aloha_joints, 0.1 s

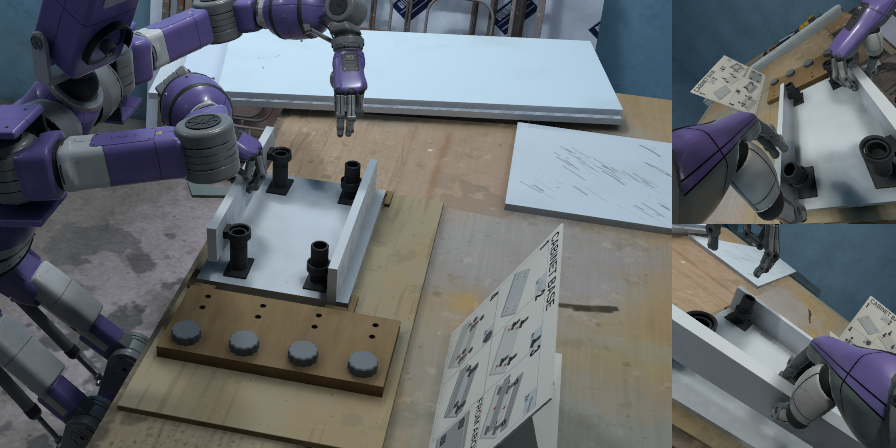R joints 133 -7 -93 117 62 -104 122, 367 148 899, 5 1 -100, 100 1 5, 12, tips 15 33 124, 24 60 125, 6 59 126, -10 43 56. L joints 125 71 -77 84 119 -83 -55, 516 338 962, 0 0 -100, -34 94 0, 68, tips 15 -5 124, 24 -88 125, 7 -88 125, -10 -40 66. Torso joints 312. Base. Camera 854 -1510 1941, -15 82 -55, 98 21 5
[2.179, 1.236, -1.338, 1.470, 2.086, -1.442, -0.958, 0.71, 0.015, -0.005, 0.124, 0.024, -0.088, 0.125, 0.007, -0.088, 0.125, -0.010, -0.040, 0.066, 2.323, -0.129, -1.627, 2.045, 1.087, -1.807, 2.121, 0.12, 0.015, 0.033, 0.124, 0.024, 0.060, 0.125, 0.006, 0.059, 0.126, -0.010, 0.043, 0.056, 0.312, 0.000, 0.000, 0.000]

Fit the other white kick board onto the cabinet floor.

[2.179, 1.237, -1.338, 1.471, 2.086, -1.442, -0.958, 0.71, 0.015, -0.005, 0.124, 0.024, -0.088, 0.125, 0.006, -0.088, 0.125, -0.010, -0.040, 0.066, 2.308, -0.122, -1.625, 2.036, 1.095, -1.795, 2.108, 0.00, 0.017, 0.054, 0.116, 0.023, 0.051, 0.122, 0.006, 0.049, 0.121, -0.010, 0.043, 0.056, 0.312, 0.000, 0.000, 0.000]
